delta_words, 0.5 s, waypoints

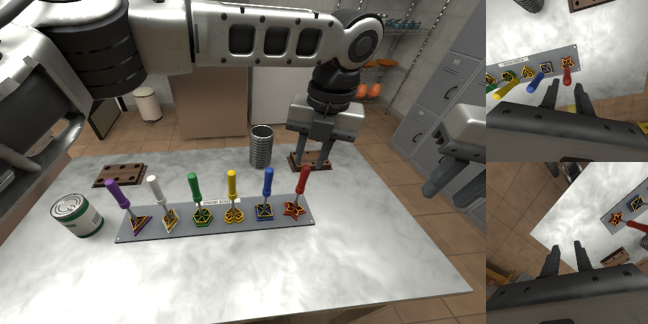R 300 229 179, 0 100 0, -90 0 44, 28. L 134 265 291, 0 100 0, 94 0 -35, 30. Base. Head 3 43. Camera 458, 0 68 73, 100 0 0

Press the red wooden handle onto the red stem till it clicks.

R right 0 L left 52 up 54 near 58 tipaway 0 B500500500
